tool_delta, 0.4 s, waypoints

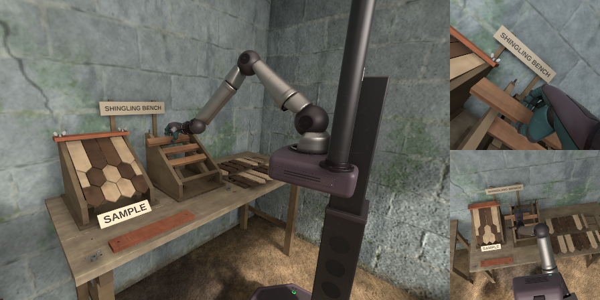R -286 235 1135, -43 79 44, -58 -62 53, 30, tips 14 25 124, 21 70 125, 4 70 125, -13 70 122, -28 68 110. Base. Camera 1264, 1 25 97, 100 -4 0

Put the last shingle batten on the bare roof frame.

R424551527491500500485t501532488i499482495m500491497r500494499l500500500
